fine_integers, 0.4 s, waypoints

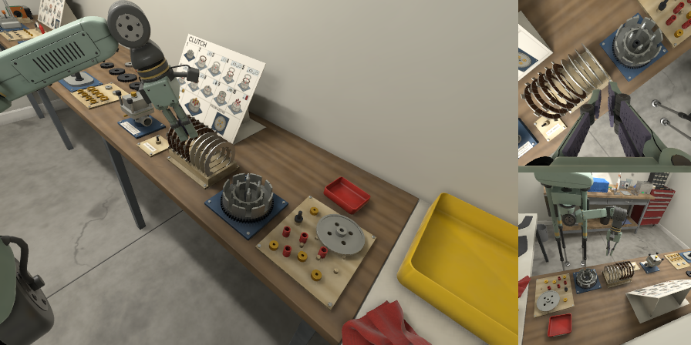R 611 268 193, 29 -13 -95, -50 -87 -3, 11. Base. Camera 378 -246 547, 52 54 -66, 76 -64 8
61137,26850,19306,29454,-7928,4881,1116,0,0,0

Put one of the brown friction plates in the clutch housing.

63294,38166,17327,30951,-454,5882,1117,6,4,1
